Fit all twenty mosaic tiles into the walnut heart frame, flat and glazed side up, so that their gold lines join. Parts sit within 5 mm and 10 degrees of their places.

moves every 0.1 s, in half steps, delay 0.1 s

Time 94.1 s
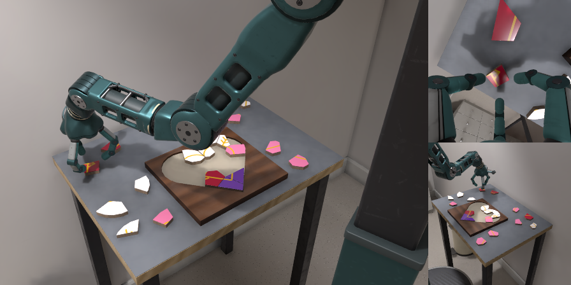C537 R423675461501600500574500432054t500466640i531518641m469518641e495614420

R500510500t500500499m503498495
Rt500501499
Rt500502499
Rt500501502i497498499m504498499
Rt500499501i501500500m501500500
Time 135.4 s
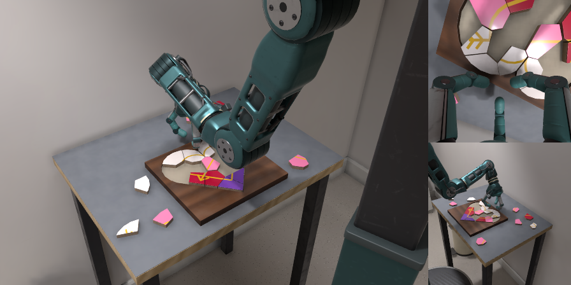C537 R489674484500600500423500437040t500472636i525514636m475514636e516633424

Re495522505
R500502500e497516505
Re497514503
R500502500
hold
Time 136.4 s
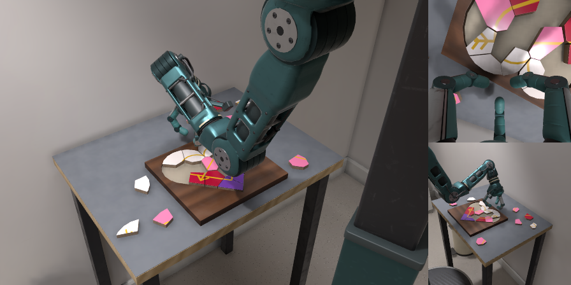C537 R491672487500600500425500434040t500472636i525514636m475514636e516637427

R558490589500476500500
R568498600500470500500
R571500604502466500500
R571500604502464500500
R569500604502464499500
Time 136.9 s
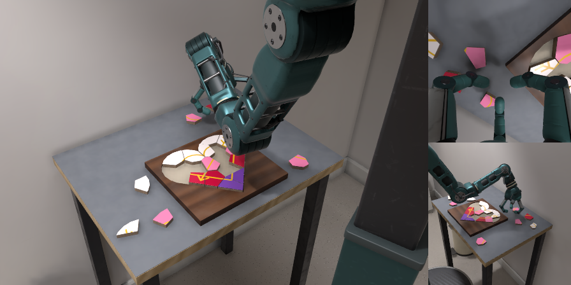C537 R509670514500600499447499415040t500472636i525514636m475514636e521632440

R569500604502462499500
R568504600502460500500
R554514580502468500500
R538524555502478500500
R519524530502488500500
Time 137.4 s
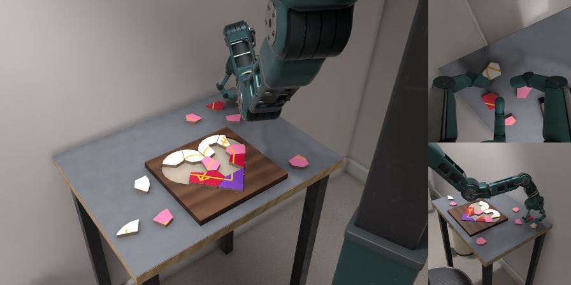C537 R525673537500600499475499403040t500472636i525514636m475514636e529623456

R505518512502494500500
R500510502
hold
hold
hold
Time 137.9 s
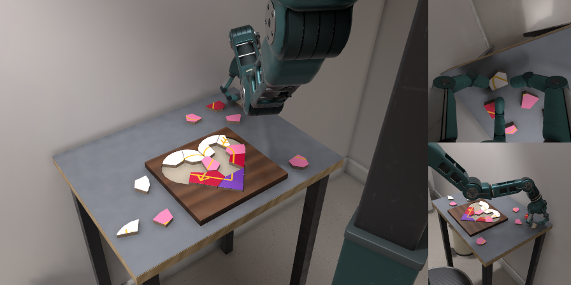C537 R525676539500600500478500402040t500472636i525514636m475514636e529622456

hold
R502510500500502500500
R502522500500504500500
R502524500
R500522500
hold
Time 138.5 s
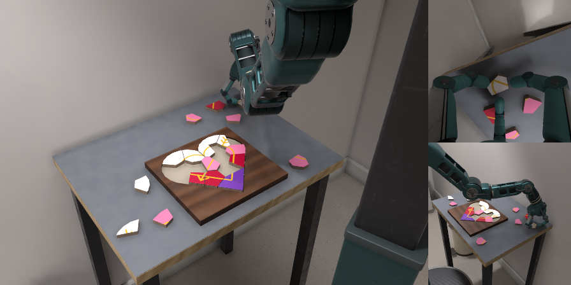C537 R526680539500600500476500403040t500472636i525514636m475514636e529622456

hold
R500500500
Rt500505500i495497500m505497500
Rt500511500i491495500m509495500
Rt500501500i498499499m502499499
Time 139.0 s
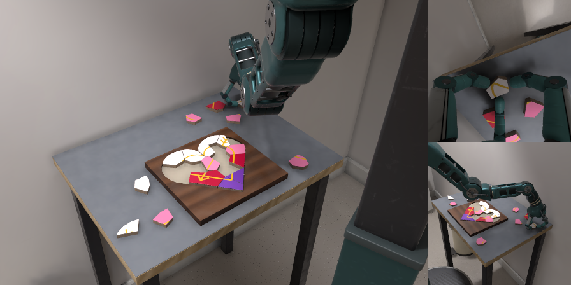C537 R526681539500600500476500403032t500476636i521512637m479512637e529622456

Rt500499500i499499500m501499500
Rt500500499i497498498m503498498
Rt500503498i495497497m506497497
Ri495497497
Rt500504498i494496497m507496497
Rt500505498i493496497
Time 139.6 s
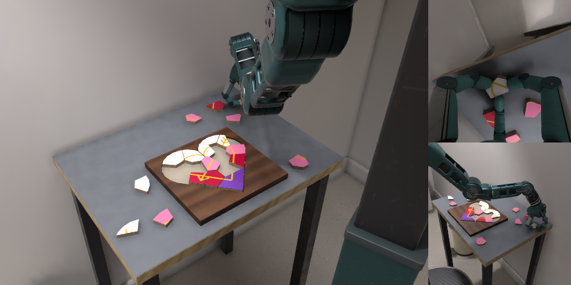C537 R526681539500600500476500403029t500476636i519511636m481511636e529622456

Rt500506497m508496496
Ri492495496m508495495
R500488500t500504497i495497497m506497496
R500466500
R498456493m505497497
R494462482500504500500t500505498m505497497
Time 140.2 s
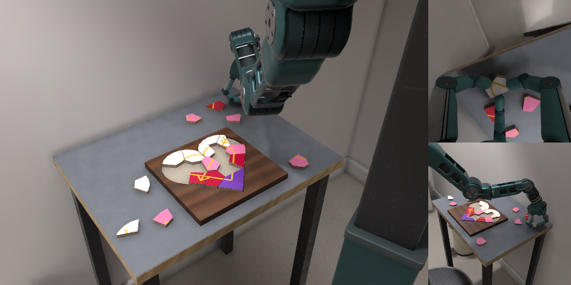C537 R526675539500600500476500403029t500475636i519511636m481511636e529623456

R484474457500508500500
R472482423500512500500
R464490396498516500500
R462496383498516500500t500506497i495496497m506496497
R460500381498516500500t500507496i494496496m507495496
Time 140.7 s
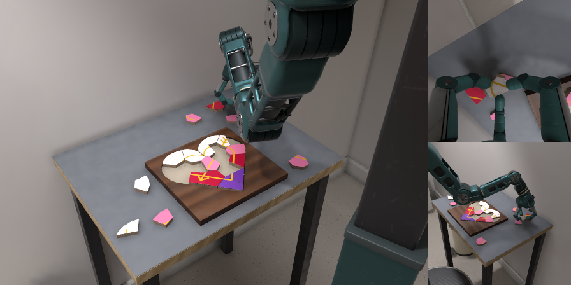C537 R518671517500600501465501406029t500475637i519511636m481511636e527634439

R458500380498514500500i494496496m507495495
R458502382498512500500i494495496m507495495
R458502380498510500500i494495496m507495495
R463506392498508500500i494495496m507495495
R472512416i494495496m507495495
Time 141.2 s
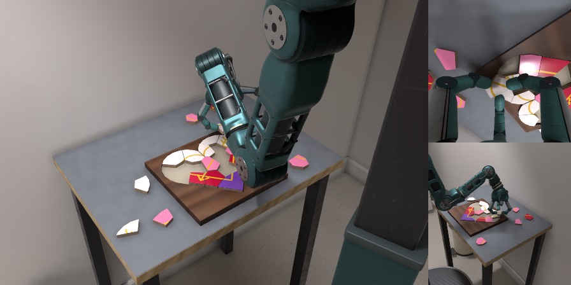C537 R507671485500600501455501411029t500475637i519511636m481511636e527642416

R481516446498502501500i494495496m507495495
R491518471i494495496m507494495
R497514489i494495496m507494495
Ri494495496m507494495
Ri494495496m507494495
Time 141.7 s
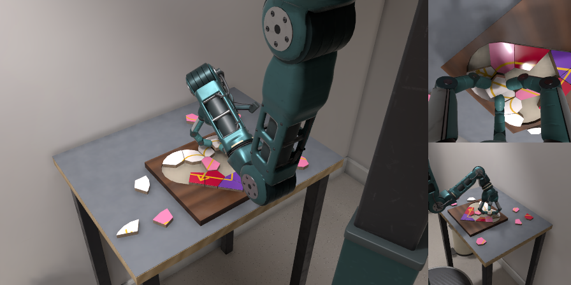C537 R505674477500600500454500411029t500475637i519511636m481511636e529643410

Ri494495497m507494496
Ri494495497m507494496
Ri494495496m506494495
Ri494495496m506494495
Ri495495496m506494495
Ri495495496m506494495
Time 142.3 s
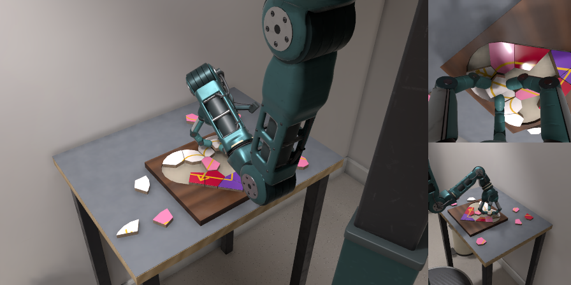C537 R505674477500600500454500411029t500475637i518511637m481511636e529643410

R500500500499502498500i495495496m506494495
R500502500499506496500i495495496m506494495
R500506500499506498500i495495496m506494495
R500508500i495495496m506494496
R500506500i495495496m506494496
